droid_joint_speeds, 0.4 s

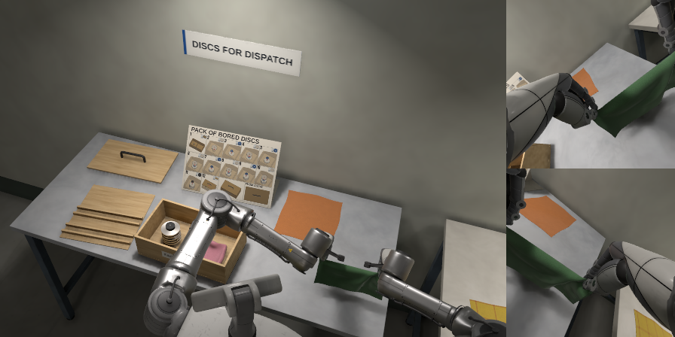R joints 74 89 -87 132 48 -53 76, 583 -331 174, 0 1 -100, 100 5 0, 0, tips 17 44 135, 22 58 137, 6 55 136, -11 52 132. L joints 89 23 -83 111 51 -88 104, 582 -123 173, -1 1 -100, -100 7 1, 0, tips 18 -49 132, 24 -62 136, 6 -57 134, -11 -55 132. Torso joints 690. Base. Camera -464 -180 1539, 70 22 -68, 32 -95 2

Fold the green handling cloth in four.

[0.00, -0.06, 0.01, 0.04, -0.05, -0.07, 0.06, 1.00, 0.000, 0.000, 0.000, 0.000, 0.000, 0.000, 0.000, 0.000, 0.000, 0.000, 0.000, 0.000, -0.03, 0.08, 0.00, 0.09, -0.02, -0.01, 0.00, 1.00, 0.000, 0.000, 0.000, 0.000, 0.000, 0.000, 0.000, 0.000, 0.000, 0.000, 0.000, 0.000, 0.000, 0.000, 0.000, 0.000]
